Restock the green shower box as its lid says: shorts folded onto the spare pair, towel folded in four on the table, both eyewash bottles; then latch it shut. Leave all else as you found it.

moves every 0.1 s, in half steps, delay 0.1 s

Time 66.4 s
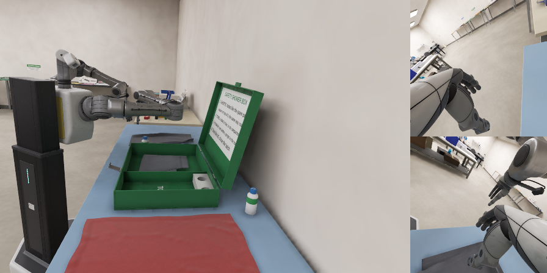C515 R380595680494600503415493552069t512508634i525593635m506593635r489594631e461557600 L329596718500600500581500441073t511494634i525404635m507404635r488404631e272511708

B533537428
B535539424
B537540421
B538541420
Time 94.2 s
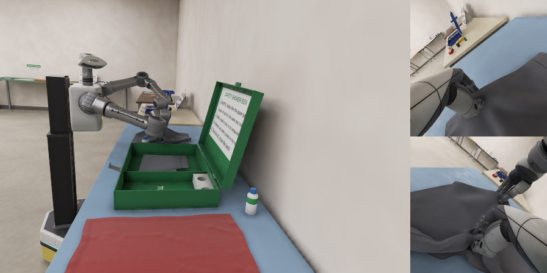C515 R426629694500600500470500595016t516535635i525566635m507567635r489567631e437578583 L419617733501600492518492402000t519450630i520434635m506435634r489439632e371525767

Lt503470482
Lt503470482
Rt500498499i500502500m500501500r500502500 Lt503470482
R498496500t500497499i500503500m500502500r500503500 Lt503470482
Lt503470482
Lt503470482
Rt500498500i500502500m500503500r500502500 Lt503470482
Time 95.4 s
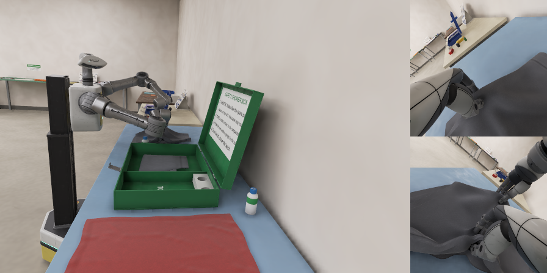C515 R426629694500600500470500595026t515530634i525572635m507572635r489573631e437578583 L419617733501600492518492402000t519450630i520434635m506435634r489439632e371525767

R498486498500506500500r500502500 Lt503470482
R498474498500510500500t499497500i500503500m500503500r500503500 Lt503470482
R498466496500510500500r500503500 Lt503470482
R500462494500510500500t499496500i500503500m500504500r500504500 Lt503470482
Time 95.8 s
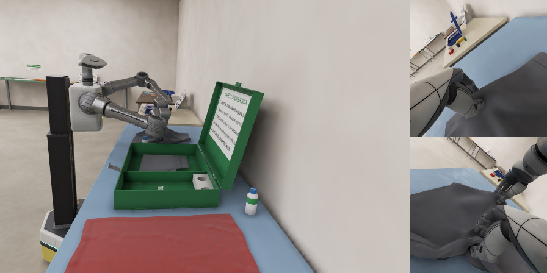C515 R426626694500600500474500597032t515527634i525575635m507575635r489576631e437577582 L419617733501600492518492402000t519450630i520434635m506435634r489439632e371525767

R500466492500512500500t500498500m500502500r500502500 Lt503470482
R500478492500516500500t499497500i500503500m500503500r500503500 Lt503470482
R499490490500522500500 Lt503470482
R499496486500528500500 Lt503470482
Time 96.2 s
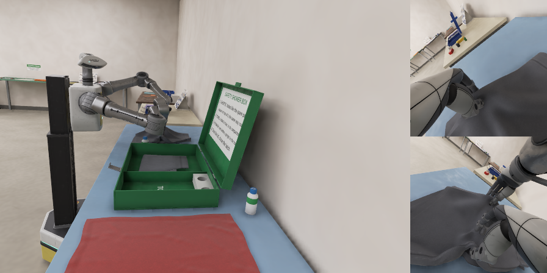C515 R426619692500600500484500599039t514523634i525578635m507579635r489579631e437575580 L419617733501600492518492402000t519450630i520434635m506435634r489439632e371525767

R501498482500530500500t500499500i500501500 Lt503470482
R501500478502532500500 Lt503470482
R500498474502532498500t500499500i500501500m500501500 Lt503470482
R502500472500532498500 Lt503470482
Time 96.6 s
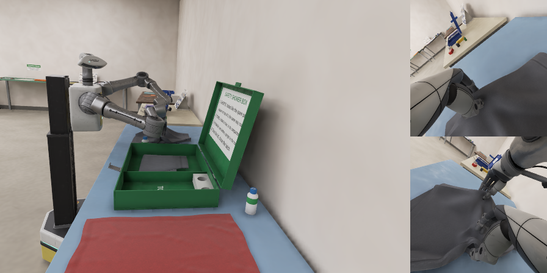C515 R427619689500600501506499600042t514522634i525580635m507580635r489581631e435578576 L419617733501600492518492402000t519450630i520434635m506435634r489439632e371525767

R502500474500532500500t500499500r500501500 Lt503470482
R502500474500532500500 Lt503470482
R500498474500532500500t500499500i500501500 Lt503470482
R501498476500532498500 Lt503470482
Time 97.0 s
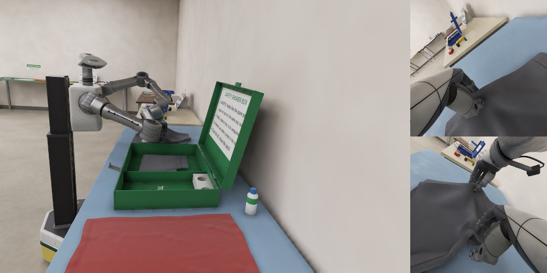C515 R428619683500600501530499595044t514521634i525581635m507581635r489581631e433582571 L419617733501600492518492402000t519450630i520434635m506435634r489439632e371525767

R499500480500530498500m500501500r500501500 Lt503470482
R499500484500530500500 Lt503470482
R499500488498530500500e500508508 Lt503470482
R499500490498528500500 Lt503470482
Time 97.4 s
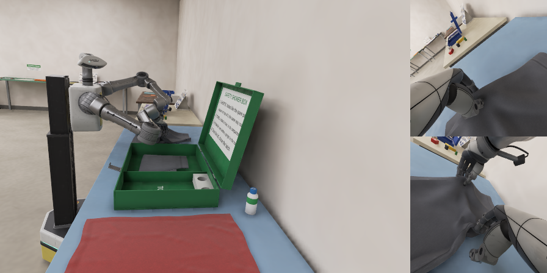C515 R428619678501600502551498586045t514520634i525581635m507582635r489582631e431586569 L419617733501600492518492402000t519450630i520434635m506435634r489439632e371525767

R498500492500524498500 Lt503470482
R498502494500522498500 Lt503470482
R498504494498522500500 Lt503470482
R498506494498524500500 Lt503470482
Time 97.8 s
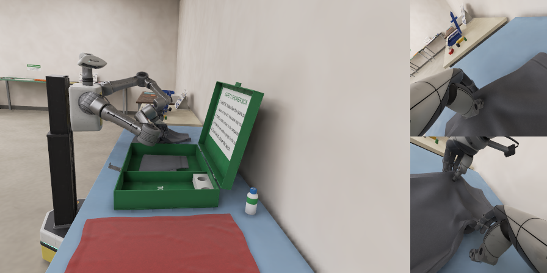C515 R429619676501600502565498576045t514520634i525581635m507582635r489582631e431588571 L419617733501600492518492402000t519450630i520434635m506435634r489439632e371525767

R498506496500524498500 Lt503470482
R496508496500522498500 Lt503470482
R496508496498522500500 Lt503470482
R496508498498524500500 Lt503470482
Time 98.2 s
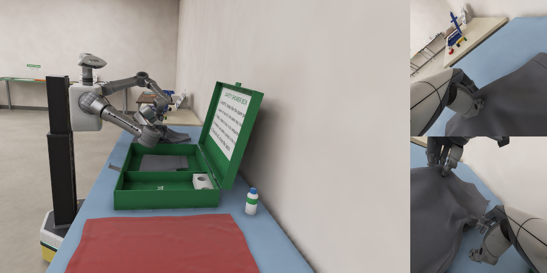C515 R429621675502600501579498562045t514520634i525582635m507582635r489582631e430592575 L419617733501600492518492402000t519450630i520434635m506435634r489439632e371525767

R498506500500520500500 Lt503470482
R498504500 Lt503470482
Lt503470482
Lt503470482
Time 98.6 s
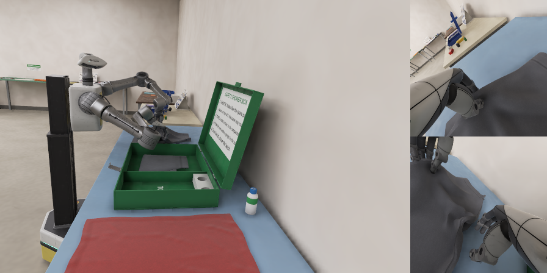C515 R428623675501600501586498551045t514520634i525582635m507582635r489582631e430595578 L419617733501600492518492402000t519450630i520434635m506435634r489439632e371525767

Lt503470482
Re508482500 Lt503470482
Re520448497 Lt503470482
Re528424496 Lt503470482
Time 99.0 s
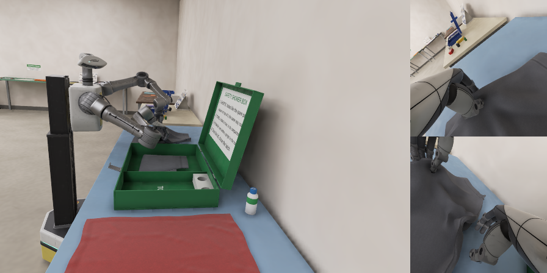C515 R428623675501600501586498551045t514520634i525582635m507582635r489582631e431593578 L419617733501600492518492402000t519450630i520434635m506435634r489439632e371525767

R498496500500500500500e526416499 Lt503470482
Re530394500 Lt503470482
Re524402501 Lt503470482
R498498498e510444505 Lt503470482
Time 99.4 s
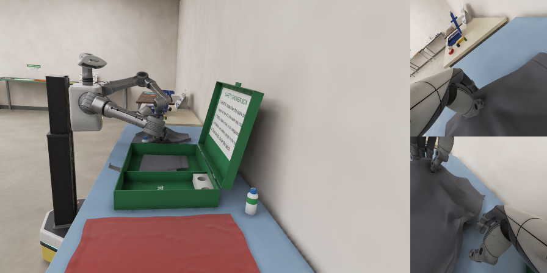C515 R428623675502600501586498551045t514520634i525582635m507582635r489582631e436577578 L419617733501600492518492402000t519450630i520434635m506435634r489439632e371525767

R498498498500500500500e504476502 Lt503470482
Re500496500 Lt503470482
Lt503470482
Lt503470482
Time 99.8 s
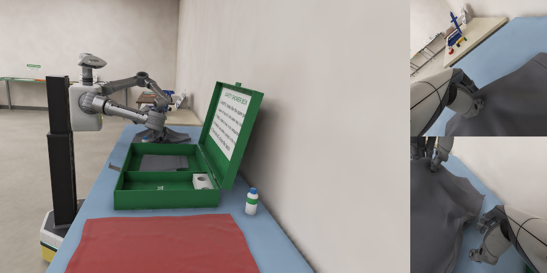C515 R428623675502600501586498551045t514520634i525582635m507582635r489582631e438569578 L419617733501600492518492402000t519450630i520434635m506435634r489439632e371525767

Lt503470482
Lt503470482
Lt503470482
R500508498 Lt503470482
R502518494 Lt503470482
R504524492 Lt503470482
R504524494 Lt503470482
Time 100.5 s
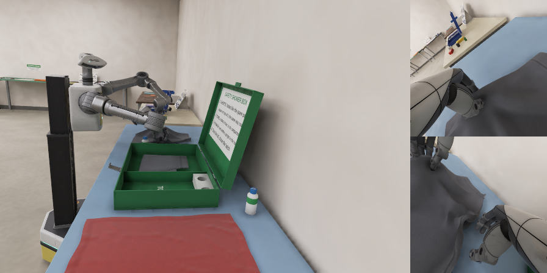C515 R429625674502600501586498551045t514520634i525582635m507582635r489582631e437571577 L419617733501600492518492402000t519450630i520434635m506435634r489439632e371525767

R502522496 Lt503470482
R502518498 Lt503470482
R500512500 Lt503470482
R498506500 Lt503470482
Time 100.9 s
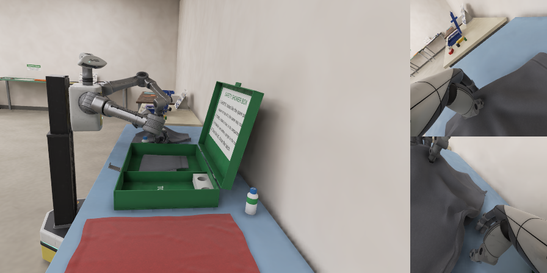C515 R430630673502600501586498551045t514520634i525582635m507582635r489582631e436574576 L419617733501600492518492402000t519450630i520434635m506435634r489439632e371525767

R498502502 Lt503470482
R498500506 Lt503470482
R497498510 Lt503470482
R495498514 Lt503470482
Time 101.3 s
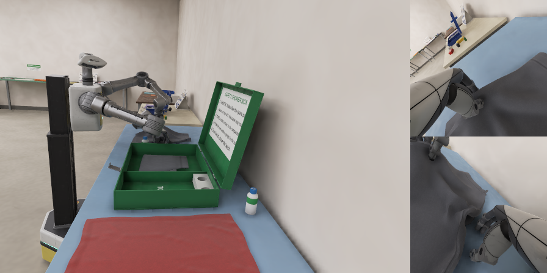C515 R430631674502600501586498551045t514520634i525582635m507582635r489582631e436575576 L419617733501600492518492402000t519450630i520434635m506435634r489439632e371525767

R493498518 Lt503470482
R493498520 Lt503470482
R493498522e506498528 Lt503470482
R493498524 Lt503470482
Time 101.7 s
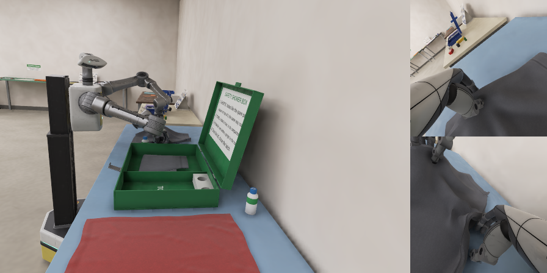C515 R429631678502600501586498551045t514520634i525582635m507582635r489582631e437576580 L419617733501600492518492402000t519450630i520434635m506435634r489439632e371525767

R495498522 Lt503470482
R495498522 Lt503470482
R495498518 Lt503470482
R495498516 Lt503470482
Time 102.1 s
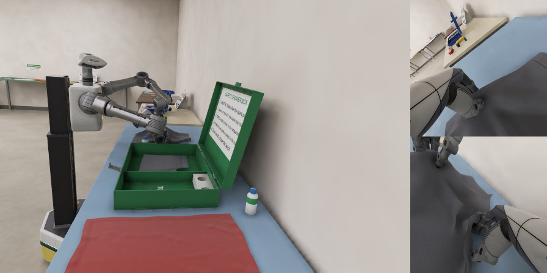C515 R428631683502600501586498551045t514520634i525581635m507582635r489582631e438576586 L419617733501600492518492402000t519450630i520434635m506435634r489439632e371525767

R495498512 Lt503470482
R496498508 Lt503470482
R496500504 Lt503470482
R496504502 Lt503470482
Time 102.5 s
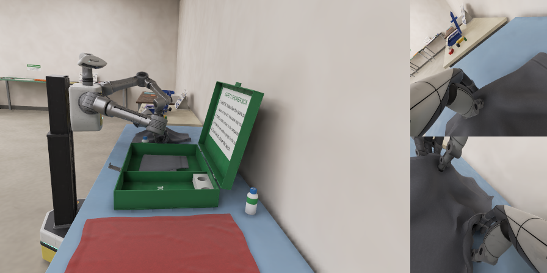C515 R428631685502600501586498551045t514520634i525581635m507582635r489582631e438577589 L419617733501600492518492402000t519450630i520434635m506435634r489439632e371525767

R498506500 Lt503470482
R498506500 Lt503470482
Lt503470482
R498504498 Lt503470482
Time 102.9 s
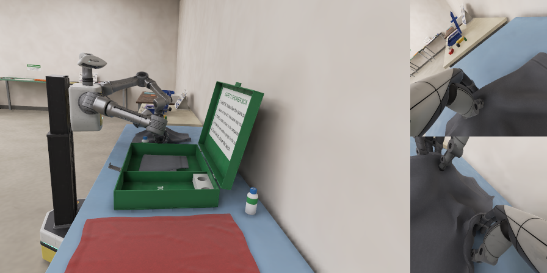C515 R428632686502600501586498551045t514520634i525581635m507582635r489582631e438578589 L419617733501600492518492402000t519450630i520434635m506435634r489439632e371525767

L498498500t503470482
Lt503470482
Rt500499501 Lt503470482
R498496498 Lt503470482
R500488496 Lt503470482
R500484496 Lt503470482
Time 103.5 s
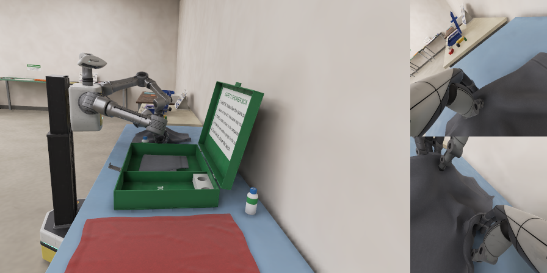C515 R428631685501600501586498551046t513520634i525581635m507582635r489582631e438577589 L419617733501600492518492402000t519450630i520434635m506435634r489439632e371525767

R498484498 Lt503470482
R496490500 Lt503470482
R496494504 Lt503470482
R495496510 Lt503470482
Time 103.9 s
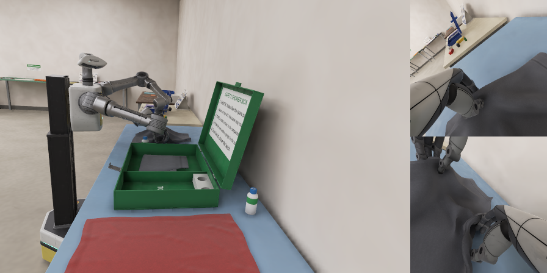C515 R427629685502600501586498551046t513519635i525581635m507582635r489582631e438576589 L419617733501600492518492402000t519450630i520434635m506435634r489439632e371525767

R493498514e503496518 Lt503470482
R491498517 Lt503470482
R491498515 Lt503470482
R493500510 Lt503470482
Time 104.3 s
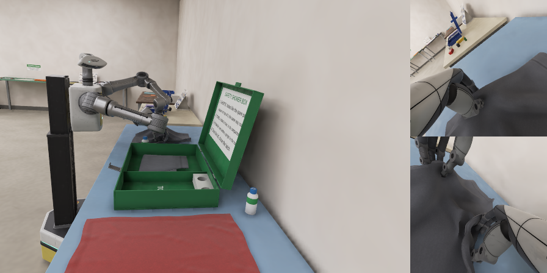C515 R426629688502600501586498551046t513519635i525581635m507582635r489582631e439576592 L419617733501600492518492402000t519450630i520434635m506435634r489439632e371525767

R492504508 Lt503470482
R494508506 Lt503470482
R494510506 Lt503470482
R494512504 Lt503470482
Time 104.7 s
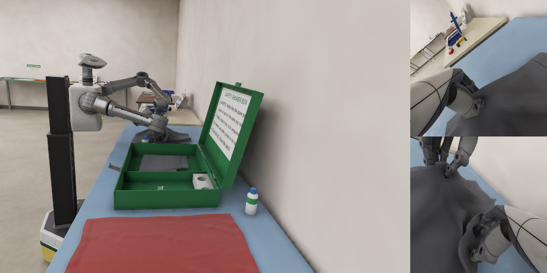C515 R425630690502600501586498551046t513519635i525581635m507582635r489582631e438577595 L419617733501600492518492402000t519450630i520434635m506435634r489439632e371525767

R496512502 Lt503470482
R496508502t500501499 Lt503470482
Lt503470482
Lt503470482
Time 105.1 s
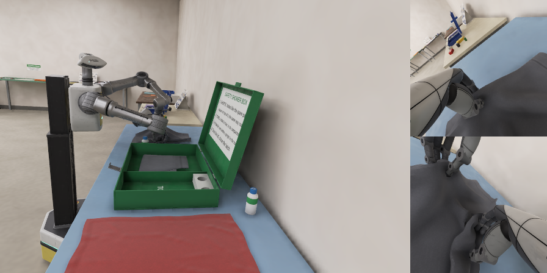C515 R425631691502600500586499551046t513520634i525581635m507582635r489582631e438578596 L419617733501600492518492402000t519450630i520434635m506435634r489439632e371525767

R498506500 Lt503470482
Lt503470482
Lt503470482
Lt503470482
R498506500500500502500 Lt503470482
R498506500498500504500t500502501 Lt503470482
R498506500 Lt503470482
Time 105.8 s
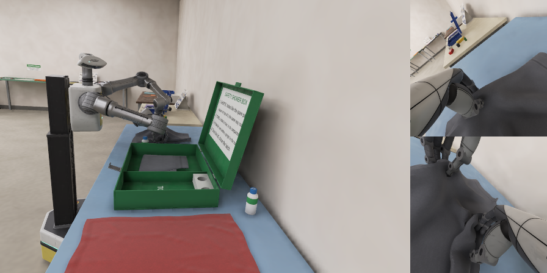C515 R425632691500600500586500551046t513519634i525581635m507582635r489582631e438578596 L419617733501600492518492402000t519450630i520434635m506435634r489439632e371525767

Ri500499500m500498500r500498500 Lt503470482
R496506500500500500500t500503500i500498500m500499500r500497500 Lt503470482
R496508498t501514498i499492499m500496499r500494500 Lt503470482
R494508498t502526493i499486497m500493498r500495500 Lt503470482
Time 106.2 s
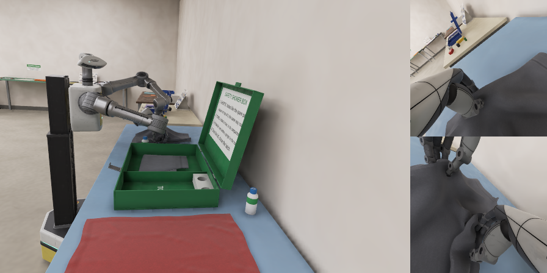C515 R425632691499600499586501551044t514520634i525580635m507581635r489580631e438578596 L419617733501600492518492402000t519450630i520434635m506435634r489439632e371525767

R494506496498502500500t504538488i498479495m499489497r500495500 Lt503470482
Rt503533488i499481495m499489498r500495500 Lt503470482
R496502498500500500500t500517494i499488497m500492499r500494500 Lt503470482
R494502496t499506499i500492498r500494500 Lt503470482
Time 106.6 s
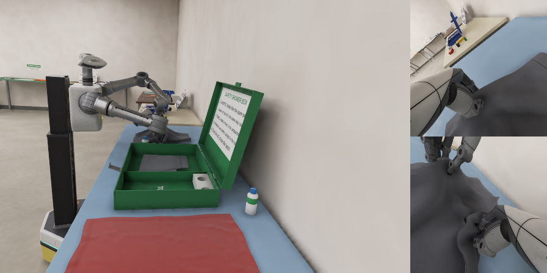C515 R424632691499600498586502550003t519549627i524566633m506570633r489573631e438578596 L419617733501600492518492402000t519450630i520434635m506435634r489439632e371525767

R494502496500500502500t498501501i500494499m500496500r500494500 Lt503470482
R494502496t498498502i500495500r500495500 Lt503470482
R494502496t498496502i500496500m500498501r500496500 Lt503470482
R492504496t498496502m500498501r500497500 Lt503470482
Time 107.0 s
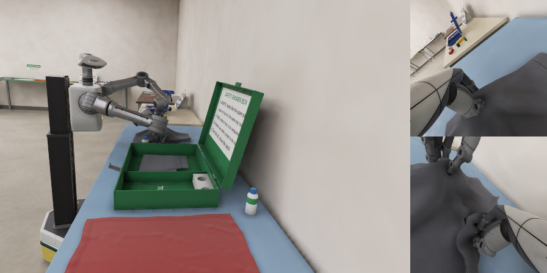C515 R424632690498600499586502550003t518547629i524565634m506568633r489567631e438578596 L419617733501600492518492402000t519450630i520434635m506435634r489439632e371525767

R492504496498500502500t498498501r500497500 Lt503470482
Rt499502500i499496499m500498500 Lt503470482
R494504496t499505499i499495499m500498500 Lt503470482
Rt500513495i499491497m500495498r500499500 Lt503470482
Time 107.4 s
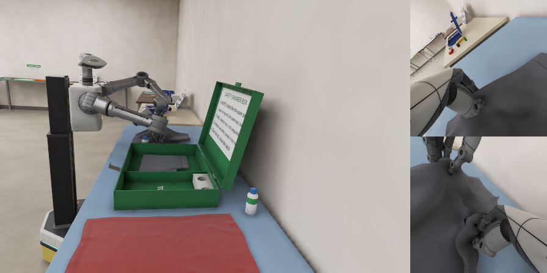C515 R423632690497600499586503550004t518544631i524563634m506565634r489563631e438578596 L419617733501600492518492402000t519450630i520434635m506435634r489439632e371525767

R494504496t501517493i499488496m500494498r500499500 Lt503470482
R494504496498500502500t502524488i498483494m500491497r500498500 Lt503470482
R494504496t503528485i497481492m500490496 Lt503470482
R494504496t504531482i497479491m499488495r500498500 Lt503470482
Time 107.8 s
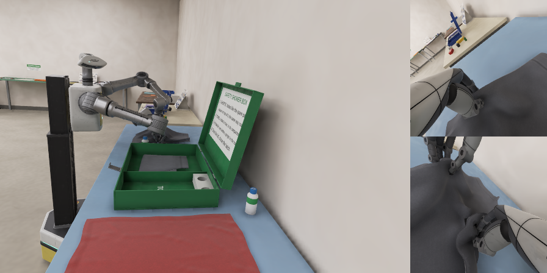C515 R422632690497600498586504550002t518546631i524562634m506564634r489562632e438578596 L419617733501600492518492402000t519450630i520434635m506435634r489439632e371525767

R494504494t504532481i497478490m499488495 Lt503470482
R494504494t504532481i498477490m499488495r500498500 Lt503470482
R494504496498500502500t504533481m500487495 Lt503470482
Rt504533481m500486495r500498500 Lt503470482
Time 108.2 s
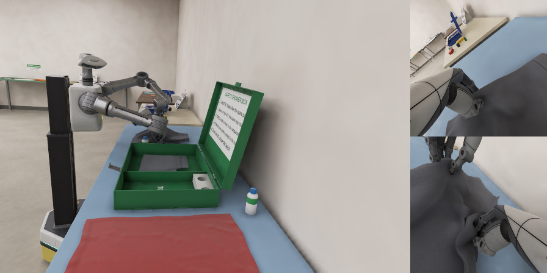C515 R421632689497600498586504550000t518547631i527561634m506564634r489560632e438579596 L419617733501600492518492402000t519450630i520434635m506435634r489439632e371525767

Rt504533481i497476489 Lt503470482
Rt504533481m500488495 Lt503470482
Rt504533481r500499500 Lt503470482
Rt504533480i499474488 Lt503470482
Rt504533480 Lt503470482
Rt504533480m499488494 Lt503470482
Rt504533480r500499500 Lt503470482
Rt504533480m499487494 Lt503470482
Rt504533480 Lt503470482
